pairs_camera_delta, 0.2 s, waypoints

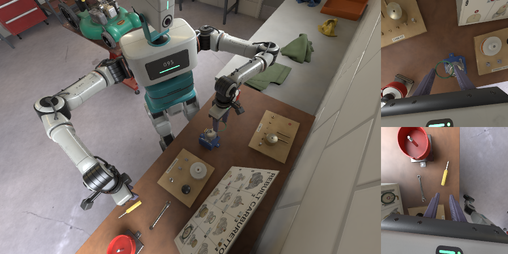R -240 271 703, 7 50 86, -65 -63 42, 32. L 145 -12 835, 8 52 85, -67 66 -34, 61. Base. Camera 864, -7 -51 -86

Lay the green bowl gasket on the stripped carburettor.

R: position x=+0 y=+0 z=-1 rotation rx=+0.0 ry=+0.1 rz=-0.1 | L: position x=-37 y=+12 z=+2 rotation rx=+0.4 ry=-2.0 rz=-2.9 grip=-2 | base forward=+0 left=+0 turn_left=+0.0
